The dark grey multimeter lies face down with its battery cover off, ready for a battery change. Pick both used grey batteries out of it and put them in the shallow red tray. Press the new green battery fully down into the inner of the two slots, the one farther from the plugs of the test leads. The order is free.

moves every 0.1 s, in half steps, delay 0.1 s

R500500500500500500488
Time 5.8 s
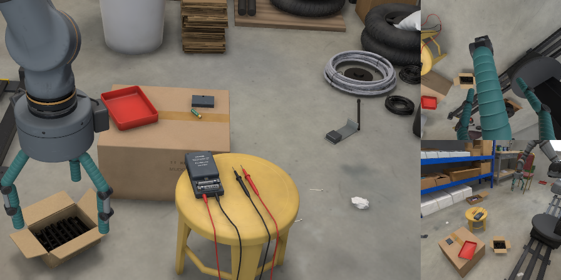C538 R452666415499600500497500400128e424540415

R500486500500498500500
R500466500500496500500
R512454496500486500500
R534454491500474500500
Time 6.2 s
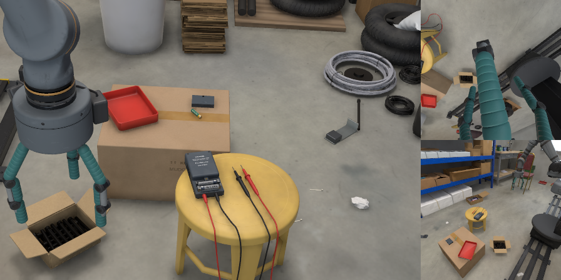C538 R452661415499600500500500400116e422537415

R554464484500466500500
R567478480500464500500
R568490483500464500500
R561496484500464500500
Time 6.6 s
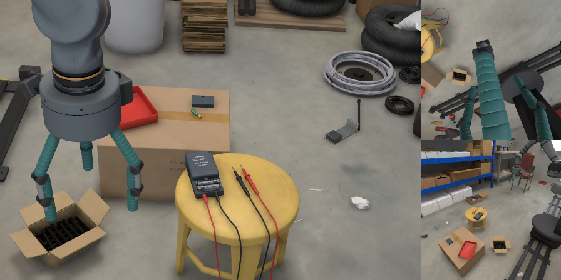C538 R464654412499600500525500403116e423536412

R540498488501474498500
R518500494501488498500
hold
hold
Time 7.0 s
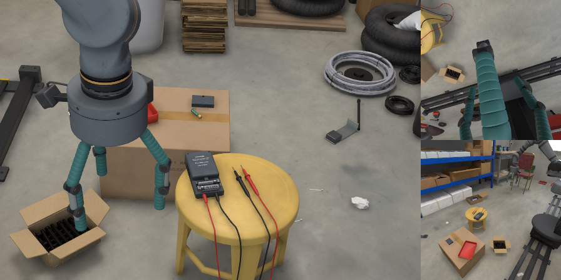C538 R471654410499600500540500408116e428540409

hold
B500503500
B500509500
B500519500
B499528500
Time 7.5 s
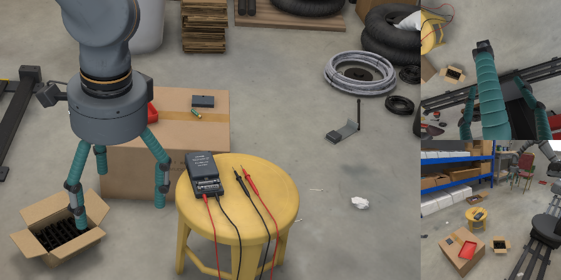C538 R471654412500600500540500408116e428540411

B499537499
B500545499
B500552499
B499558500
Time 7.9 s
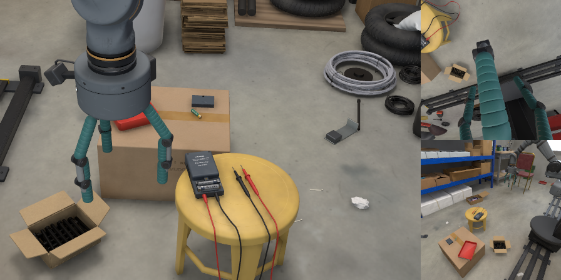C538 R472654427500600500540500408116e428540426

B499563500
B499566499
B499568499
B499569499
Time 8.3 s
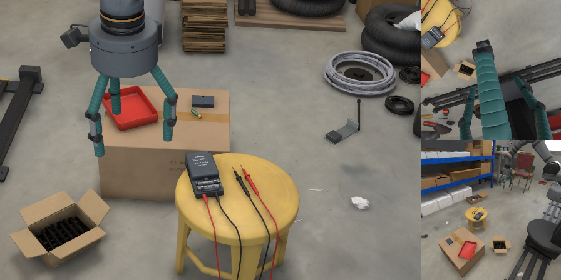C538 R472654453500600500540500408116e428540452

B498569499
B499567499
B499564500
B498560500
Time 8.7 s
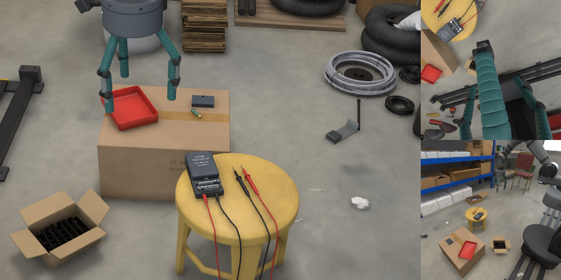C538 R472654483500600500539500408116e429540482

B499554499
B500548499
B499541500
B499532500
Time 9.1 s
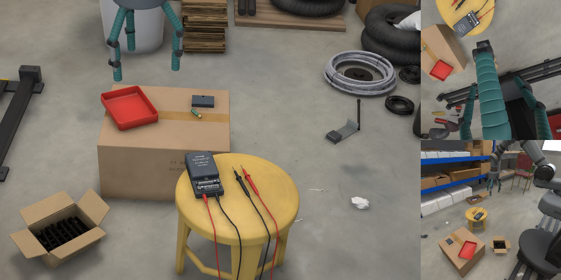C538 R473654507500600500539500408116e429540506

B500523500
B500514500
hold
hold
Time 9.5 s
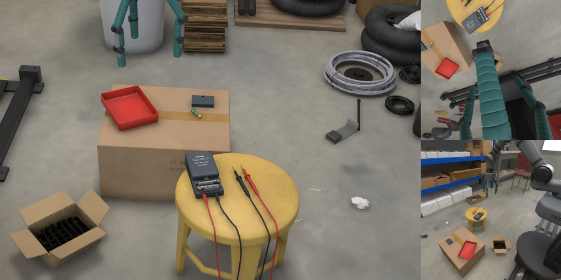C538 R473654518500600500539500408116e429540517

hold
hold
hold
hold
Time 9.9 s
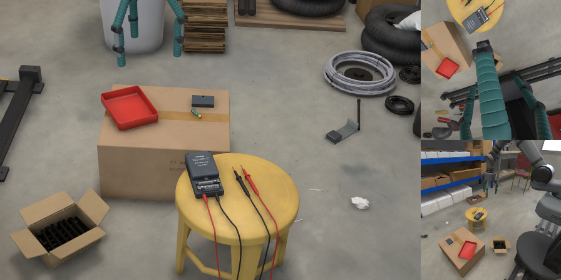C538 R473654517500600500539500408116e429540517

hold
R500502500
R500510500e500510500
R500520500e500520500
R500528500e498530499
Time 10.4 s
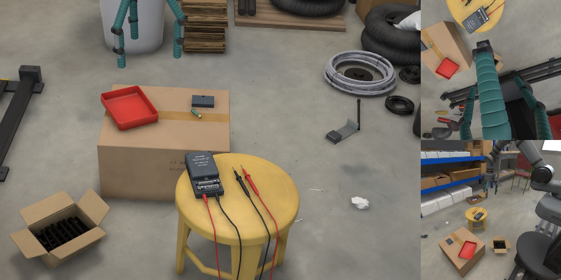C538 R473655518500600500539500408116e429541517

R500536500e498536499
R500544500e502544501
R500552500e504546500
R500550500e504546500
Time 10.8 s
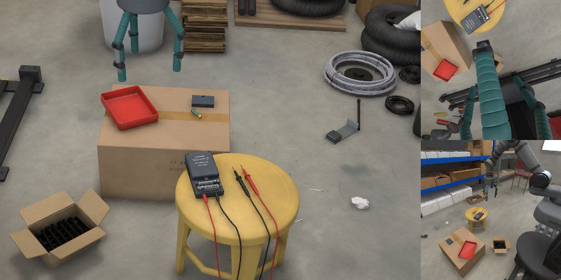C538 R473664518500600500539500408116e429548517

R500548500e502544501
R500542500e500542500
R500542500e500542500
R500540500e498540499
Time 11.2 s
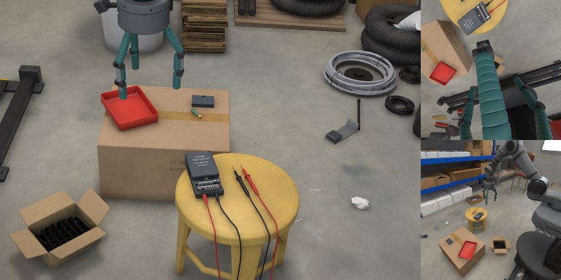C538 R473674518500600500539500408116e430558517

R500540500e500542500
R500542500e500542500
R500542500e500542500
R500542500e500542500
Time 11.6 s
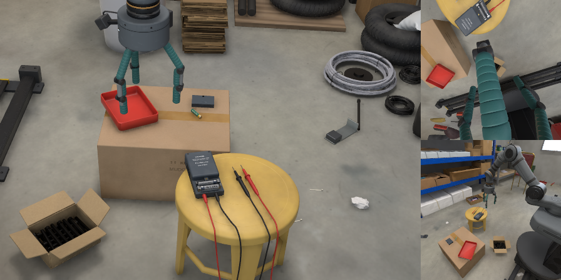C538 R473683518500600500539500408116e430567517

R500540500e498540499
R500542500e500542500
R498542499e500542500
R500540500e499540502
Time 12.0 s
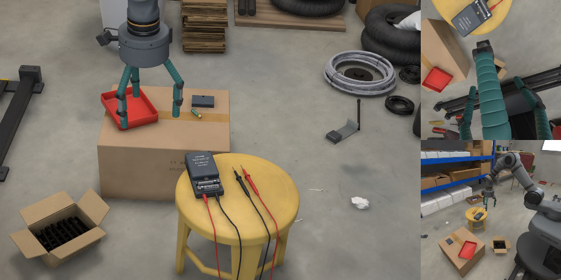C538 R473693518500600500539500408116e430577517

R500538500e500540500
R500540500e500540500
R500540500e500540500
R500540500e500540500
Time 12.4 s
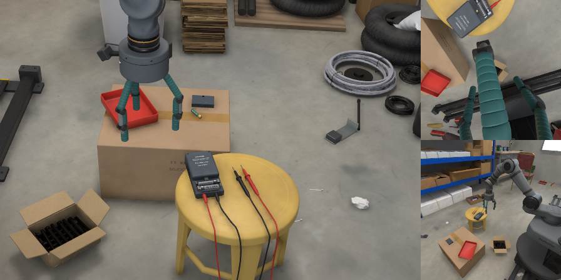C538 R473701518500600500539500408116e430585517

R500540500e500540500
R500540500e500540500
R500538500e500540500
R500538500e498538499
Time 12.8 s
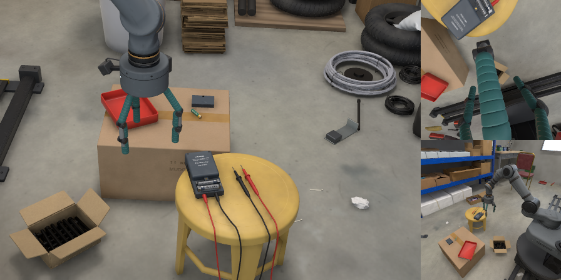C538 R473710518500600500539500408116e430594517

R500532500e496536500
R500522500e494530500
R500512500
hold
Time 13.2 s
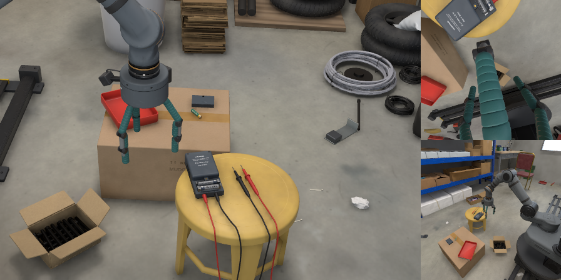C538 R473716518500600500539500408116e429602517

hold
hold
hold
R525506493500492500500
R550512484500482500500
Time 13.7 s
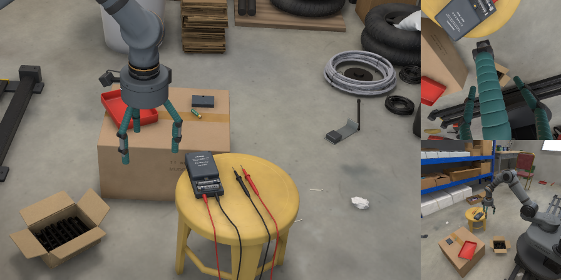C538 R473716518500600500539500408116e429602517

R566520476500480500500
R576522473500480500500
R581524471501480498500
R579528472501480498500
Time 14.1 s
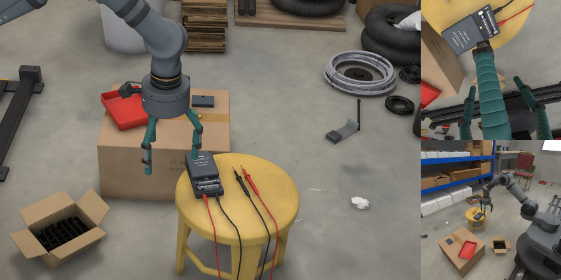C538 R488720512499600500553501415116e441616511

R571532475501478498500
R560536480501480498500
R540536487500484496500
R522534494500488496500
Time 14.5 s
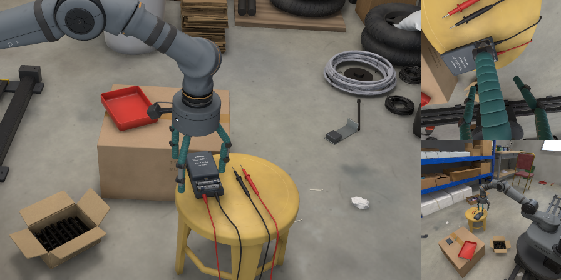C538 R501726508498600500564501423116e448630508

R509520499
R504506500501498498500
hold
hold
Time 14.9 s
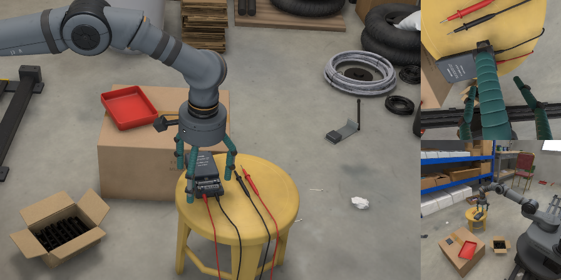C538 R504731507500600500569500427116e449635507

R501514498
R499526497
R499532497
R496528498
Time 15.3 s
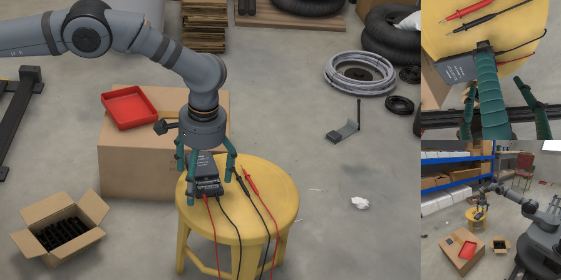C538 R504734507500600500569500427116e449636507

R486518496
R476506496
R469500496
R472500499
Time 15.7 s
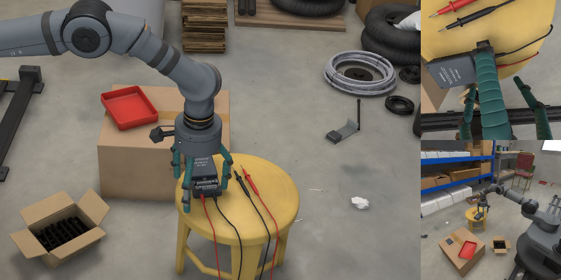C538 R501737506500600500569500427116e449635506

R484500498
R494500500499500502500
hold
hold
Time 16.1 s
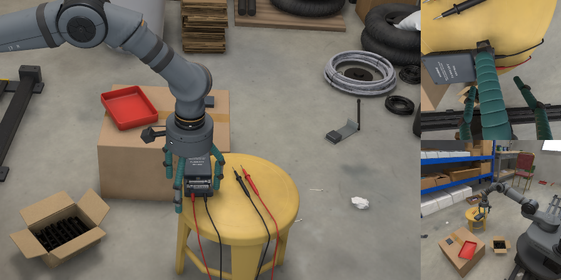C538 R497737506500600500568500427116e448631507

hold
R502482501500500500476
R504464502500498500500
R509460515500486500500
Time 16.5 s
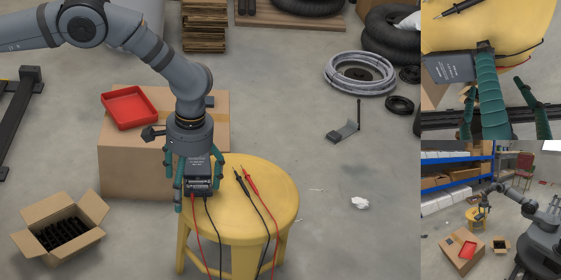C538 R498735506500600500568500427115e447629507

R514470528500474500500
R516484539499468502500
R516494539499468502500
R514500534500468500500
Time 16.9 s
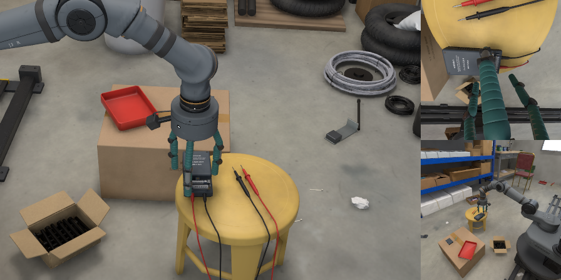C538 R500729511500600500579500439092e447629510

R512500524501472498500
R507500514500482500500
R502502505
hold
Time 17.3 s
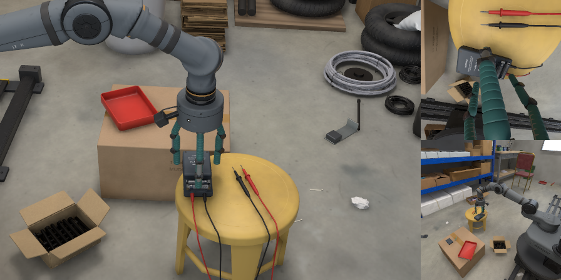C538 R502729517500600500590500456092e448633513

hold
R500506500501502498500
R500514500
R500518500
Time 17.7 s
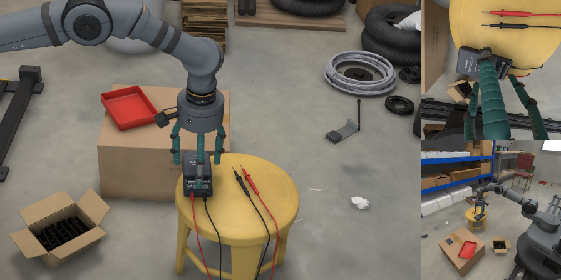C538 R502730517500600500590500456092e448633513

R500516500
R502512501
R502508501
R500504506
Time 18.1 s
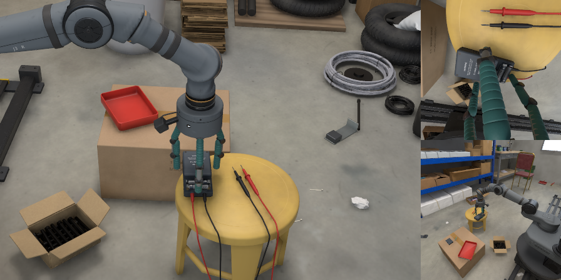C538 R502733517500600500590500456092e449635513

R499502513
R498502514
R500502511
R500502506
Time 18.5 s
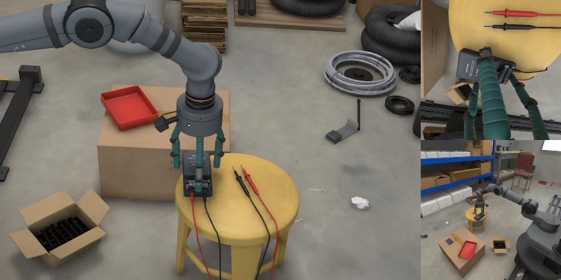C538 R502734518500600500590500456093e449635514

hold
hold
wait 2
R499500497
R500498494
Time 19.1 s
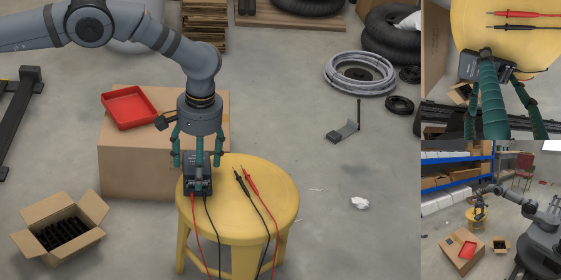C538 R502734519500600499590500456093e449635514

R501484492
R501472492502502501460
R500476485508500501460
R500488478515500500460
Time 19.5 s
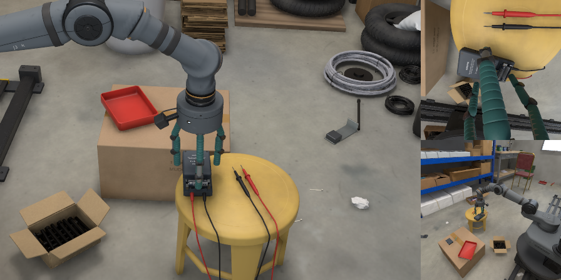C538 R502730518500600500589500455091e448633513

R502494475517500501460
R501494477517500501460
R501496477519500501460
R500494474519500501500
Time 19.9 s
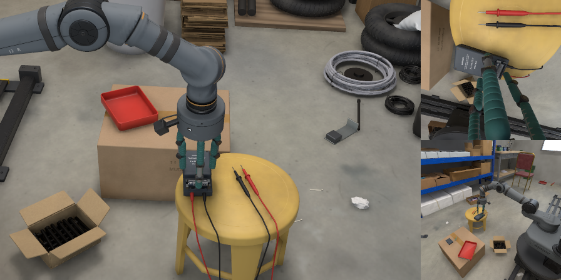C538 R503728513500599512589506456059e448632505

R501494477519500501500
R500496480517500501500
R500508489511500500500
R500518500
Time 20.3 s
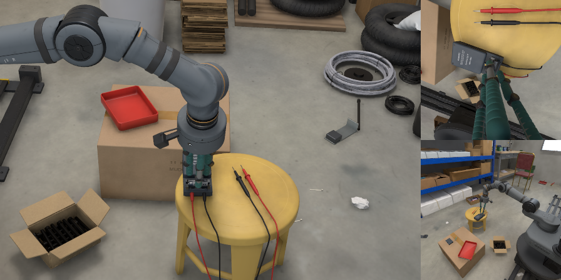C538 R503727508499597526589513457028e449635494

R500516506
hold
hold
R502500501
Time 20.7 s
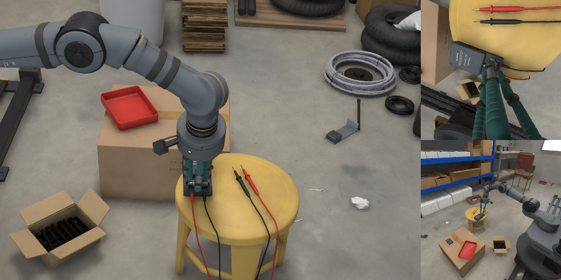C538 R503730508499596527589513457028e449636494

R502502501
R501504503499502502500
R501506503
R501506503
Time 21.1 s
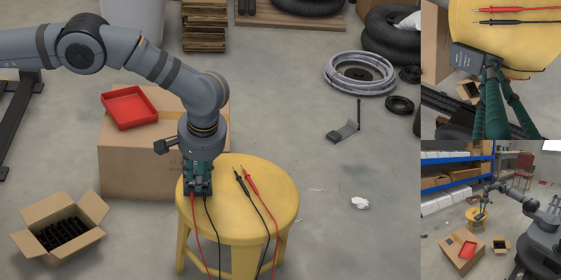C538 R503730509498596527589514456028e449637494

R499506502
R499506502
R499506502
R500500500
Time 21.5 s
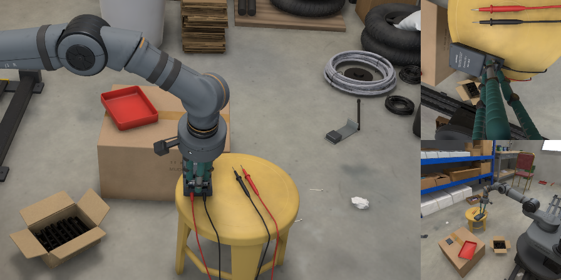C538 R503731509498596527589514456028e450638495

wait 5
R501502498
hold
R500504500
hold
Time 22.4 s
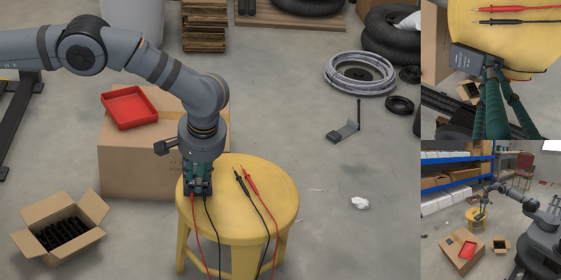C538 R503731509498596527589514456028e450638495

R500502500500500500481
hold
hold
R502502501
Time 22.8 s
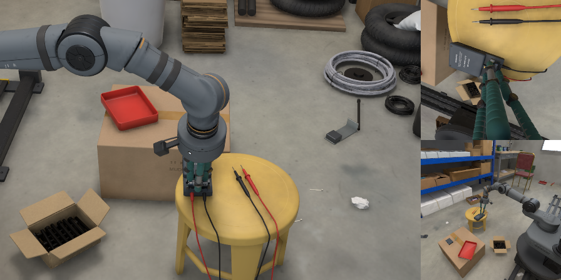C538 R503732509498596527589514456020e450638494

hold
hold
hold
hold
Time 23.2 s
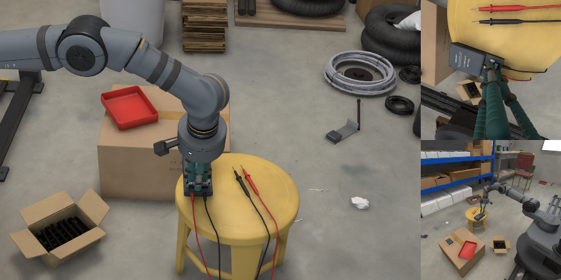C538 R503732509498596527589514456017e450638494

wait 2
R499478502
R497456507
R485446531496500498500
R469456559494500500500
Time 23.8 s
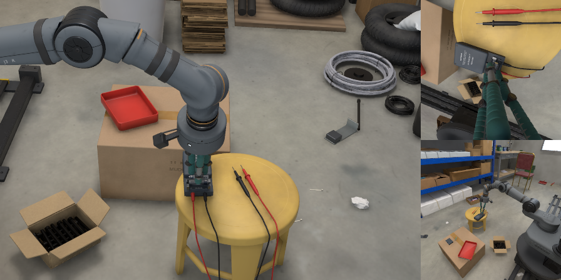C538 R503725510499596526589513456018e449634495

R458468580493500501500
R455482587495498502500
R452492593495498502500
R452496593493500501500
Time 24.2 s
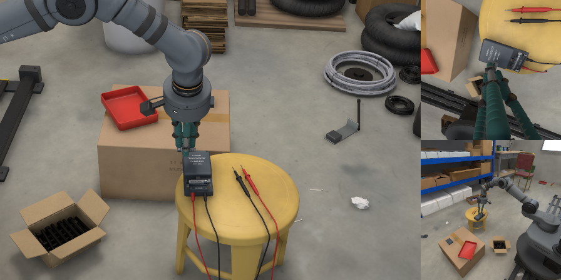C538 R494720527499598522589511456019e443619507

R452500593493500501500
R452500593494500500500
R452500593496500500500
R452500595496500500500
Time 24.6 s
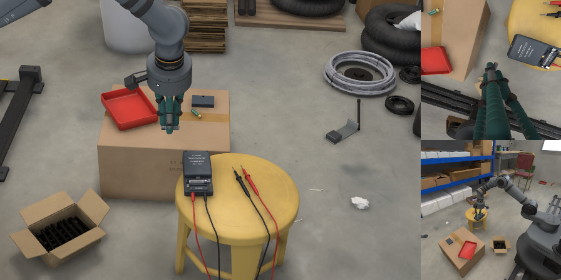C538 R483719547500599517589508455019e438612522

R452500593493500501500
R452498593493500501500
R452500593494498500500
R452502593496498500500
